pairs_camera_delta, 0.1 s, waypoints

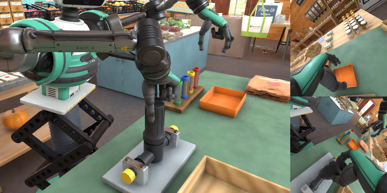R 24 39 562, 1 91 41, 28 -40 87, 39, tips 16 18 124, 24 73 125, 6 73 126, -10 42 56, -22 41 51. L 243 -175 794, 0 91 42, -96 -12 26, 62, tips 15 -8 124, 24 -85 126, 6 -86 125, -10 -41 66, -21 -39 59. Base. Camera 441, 0 -91 -42

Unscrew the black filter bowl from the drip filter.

R: position x=+1 y=+2 z=+0 rotation rx=+0.3 ry=-26.5 rz=-11.7 grip=-14 thumb thumb_x=+2 thumb_y=+37 thumb_z=-12 index index_x=-3 index_y=-19 index_z=-5 middle middle_x=-1 middle_y=-19 middle_z=-7 ring ring_x=+0 ring_y=-1 ring_z=+1 little little_x=+0 little_y=+0 little_z=+0 | L: position x=+1 y=+0 z=-1 rotation rx=+0.0 ry=-0.4 rz=-0.2 grip=+1 thumb thumb_x=+0 thumb_y=+0 thumb_z=+0 index index_x=+0 index_y=+0 index_z=+0 middle middle_x=+0 middle_y=+0 middle_z=+0 ring ring_x=+0 ring_y=+1 ring_z=+0 little little_x=+0 little_y=+0 little_z=+0 | base forward=+0 left=+0 turn_left=+0.0
